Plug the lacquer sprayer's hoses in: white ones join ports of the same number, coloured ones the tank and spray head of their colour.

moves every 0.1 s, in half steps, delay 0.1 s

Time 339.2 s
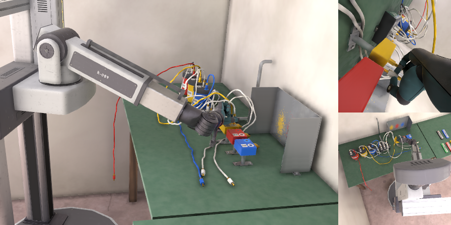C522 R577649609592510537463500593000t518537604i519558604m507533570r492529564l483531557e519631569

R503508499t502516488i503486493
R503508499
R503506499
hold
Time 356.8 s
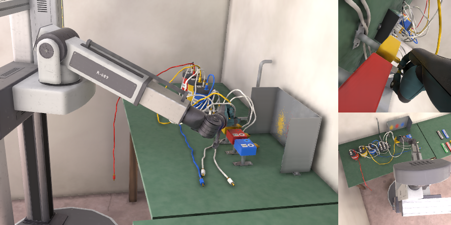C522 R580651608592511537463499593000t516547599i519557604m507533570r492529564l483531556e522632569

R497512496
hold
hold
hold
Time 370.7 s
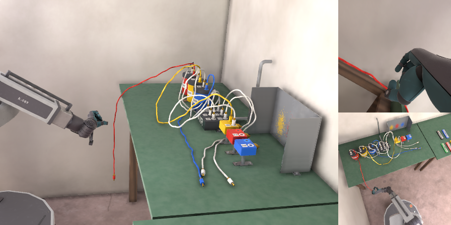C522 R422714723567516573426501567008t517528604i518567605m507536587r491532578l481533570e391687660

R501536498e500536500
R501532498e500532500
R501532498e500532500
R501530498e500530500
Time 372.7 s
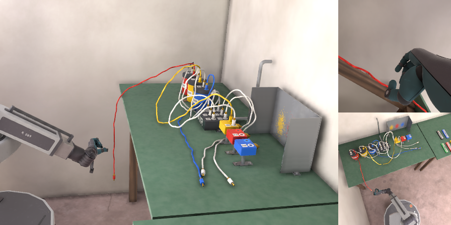C522 R422755723567516573426501567008t517528604i518567605m507536587r491532578l481533570e391727660

R502544501e502546501
R500542500e500542500
R501536498e500536500
R501532498e501532498
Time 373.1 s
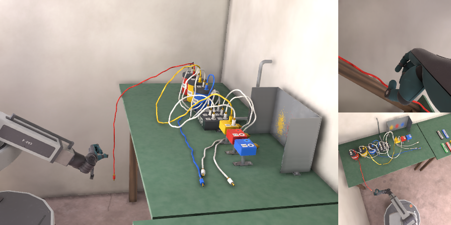C522 R422763723567516573426501567008t517528604i518567605m507536587r491532578l481533570e391737660

R501528498e500528500
R501522498e500524500
R501516498e497520501
R500508500
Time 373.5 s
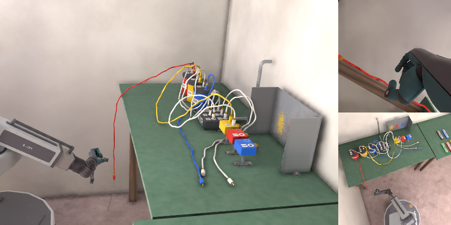C522 R422768723567516573426501567008t517528604i518567605m507536587r491532578l481533570e391742660

R500502500
hold
hold
hold
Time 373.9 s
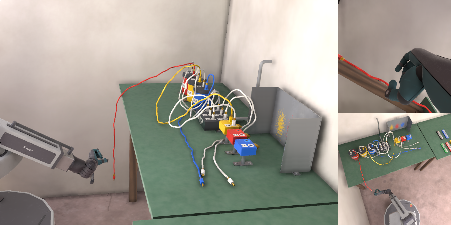C522 R422768723567516573426501567008t517528604i518567605m507536587r491532578l481533570e391742660

hold
R501506498
R501516498e500516500
R501528498e500528500
R500540500e501538503
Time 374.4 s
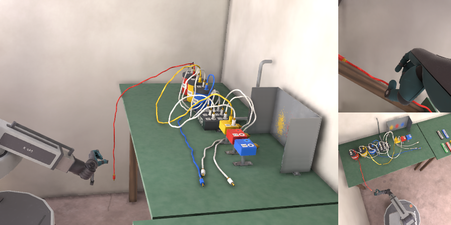C522 R422772723567516573426501567008t517528604i518567605m507536587r491532578l481533570e391746660

R500544500e500544500
R501540498e502540501
R501540498e500540500
R501538498e502538501
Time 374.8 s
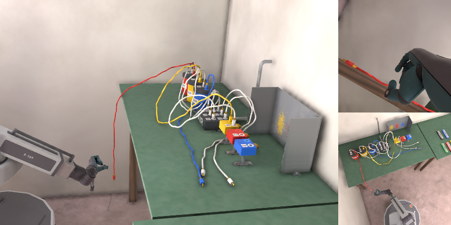C522 R422781723567516573426501567008t517528604i518567605m507536587r491532578l481533570e391755660

R500542500e500542500
R500540500e500540500
R503532499e502534501
R503536499e503536499
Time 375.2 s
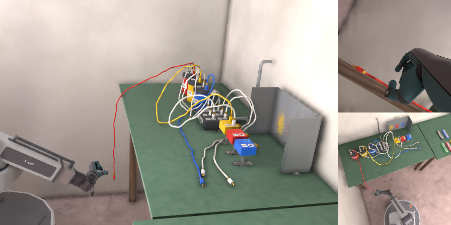C522 R422789723567516573426501567008t517528604i518567605m507536587r491532578l481533570e391763660

R500540500e500540500
R500536500e500536500
R501530498e500530500
R501524498e501526498
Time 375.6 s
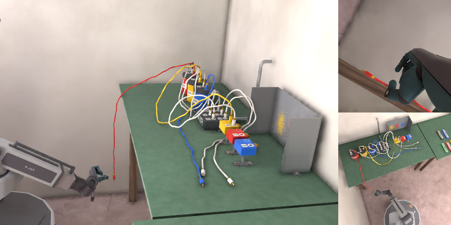C522 R422797723567516573426501567008t517528604i518567605m507536587r491532578l481533570e391771660

R500532500e498534499
R500536500e500536500
R501530498e500532500
R501518498e500520500
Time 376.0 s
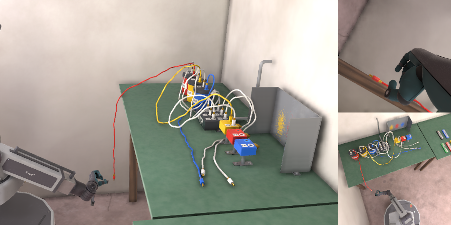C522 R422804723567516573426501567008t517528604i518567605m507536587r491532578l481533570e391778660

hold
hold
hold
hold
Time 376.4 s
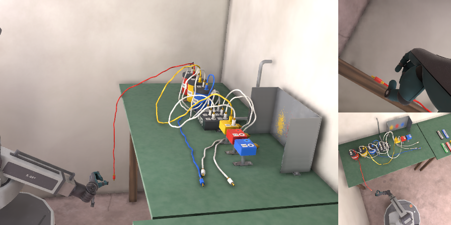C522 R422805723567516573426501567008t517528604i518567605m507536587r491532578l481533570e391778660

R500500500
R509498509499500502500
R524496528498500504500
R536494540498498504500
R536492540496498503500
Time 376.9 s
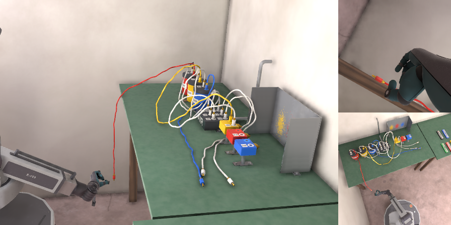C522 R427804728566518573426501567008t517528604i518567605m507536587r491532578l481533570e396778665

R526494529496500503500
R513496513499500502500
hold
hold
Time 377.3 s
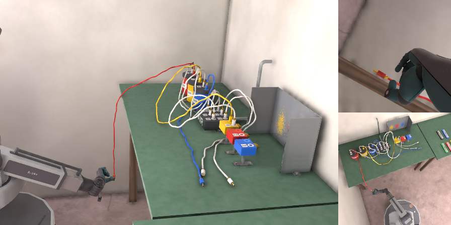C522 R430803732565520573425501567008t517528604i518567605m507536587r491532578l481533570e399777668

hold
hold
R505516516
R511530532
R517528538501502503500
